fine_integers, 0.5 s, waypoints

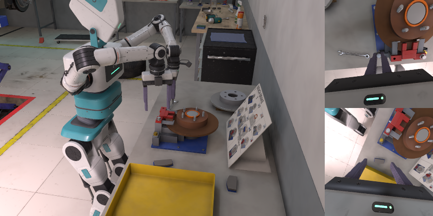R 434 -188 270, 0 -1 -100, 90 43 0, 89. L 421 149 170, 0 -1 -100, 15 -99 1, 16. Base. Camera 797 -1351 909, -25 85 -47, 96 28 0
43449,-18821,26996,16683,26580,-81,8924,42110,14923,17000,31251,2298,-67,1576,0,0,0

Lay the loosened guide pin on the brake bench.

42487,-15111,24144,26100,17527,55,7414,47233,19896,7549,31047,-4885,-15,0,-6,-8,-1
